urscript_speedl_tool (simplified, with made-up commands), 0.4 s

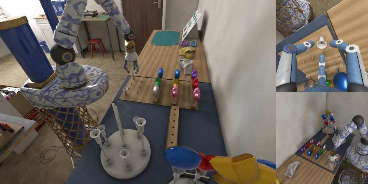R -73 521 866, 0 100 0, 96 -1 28, 46, tips 0 -31 147, 27 16 146, -27 15 147. Base. Camera 600, -4 64 77, 100 7 0

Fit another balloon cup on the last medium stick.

speedl(in_tool([-0.001, 0.002, 0.056, 0.00, 0.00, 0.00]), a=5)
rq_move(172)
set_thumb([0.000, 0.000, 0.000])
set_index([0.000, 0.000, 0.000])
set_middle([0.000, 0.000, 0.000])
set_base([0.000, 0.000, 0.000])
